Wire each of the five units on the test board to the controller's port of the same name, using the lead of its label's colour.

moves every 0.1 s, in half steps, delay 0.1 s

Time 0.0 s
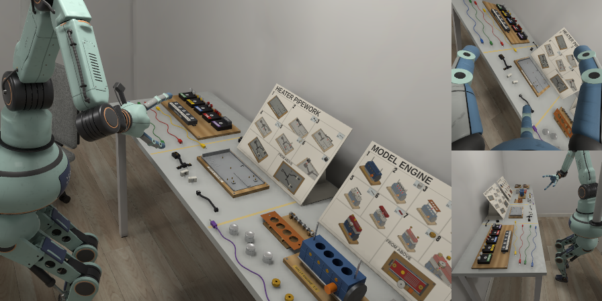C529 R458631517536533587593495464142t500418647i571541647m429541647e401550515

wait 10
B504501504
B514503514
B527505527
B540508539
B550511549
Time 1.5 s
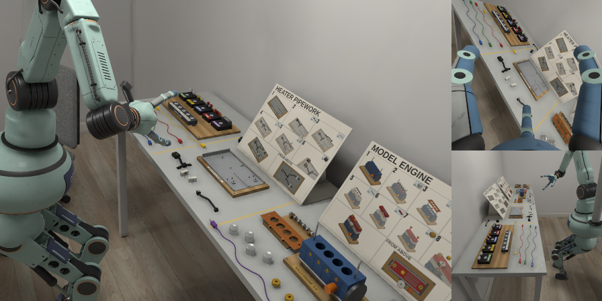C529 R467631525531533589595495469142t500418647i571541647m429541647e413550521

B556513555
B559514558
B557514557
B552512552
B544510544
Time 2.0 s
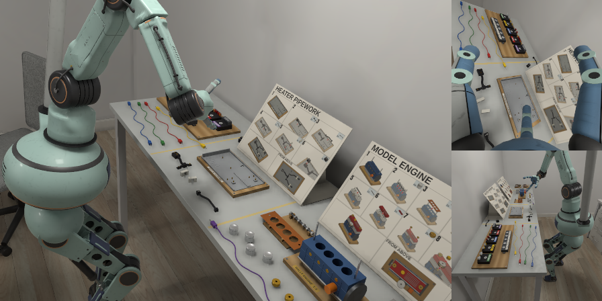C529 R496631557513533593599495488142t500418647i571541647m429541647e441550540

B534508534
B522505522
B509502509
hold
hold
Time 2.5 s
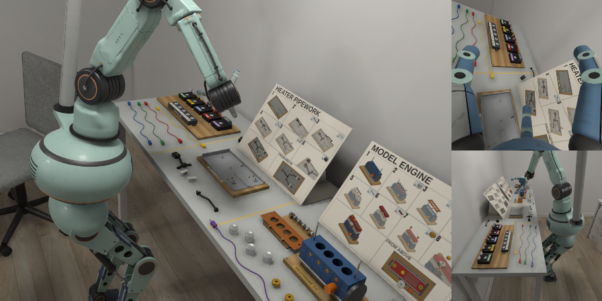C529 R510631578502534594600495499142t500418647i571541647m429541647e456550555

R501500478t500512500i490494500m510494500 B501500501
R507502460498500503500
R509506452494500510500t500510499i491495499m509495499
R503510449490500513500t500507499i491495499m509495499
R503514451488500514500t500506500i490495500m510495500
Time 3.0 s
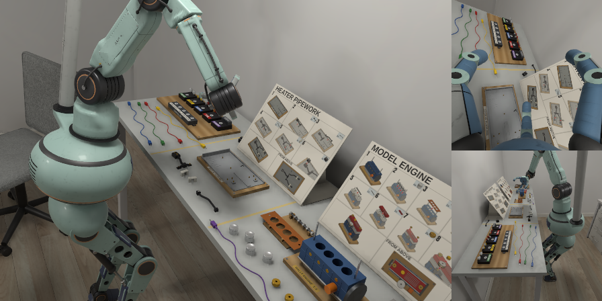C529 R510632569501536593600500499121t500431647i559534647m441534647e458552550

R506516453488500516500t500505500i490494500m510494500
R506518453487502518500t500506500i489494500m511494500
R505520455487502515500t500507500i490494500m510494500
R504520456487502515500t500508500i490494500m510494500
R504520456487502515500t500509500i490494500m510494500
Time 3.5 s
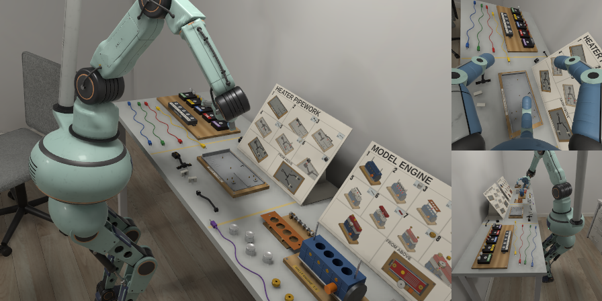C529 R511637555495547588599515497090t500442647i544525647m456525647e461556545

R505522455487502515500t500509500i490494500m510494500
R505522455487502515500t500509500i490494500m510494500
R505522455488502516500t500511500i490494500m510494500
R505522455487502515500t500512500i489494500m511494500
R504522456487502515500t500512500i489494500m511494500
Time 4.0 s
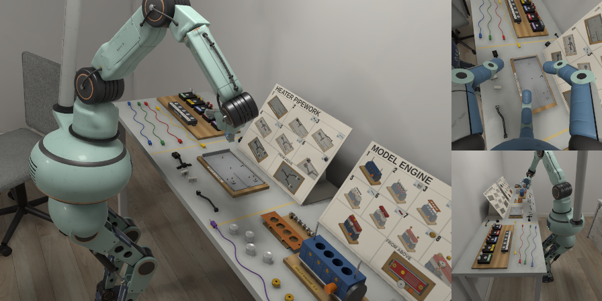C529 R512643542489556582595530493057t500457647i529516647m471516647e465561539

R504522456487502515500t500512500i494496500m506497500
R504522456485502514500t500512500i495497500m505497500
R506522457485504514500t500512500i497498500m503498500
R506522457487504515500t500508497i487493495m513492495
R505524455487504515500t500504500i499499500m501499500
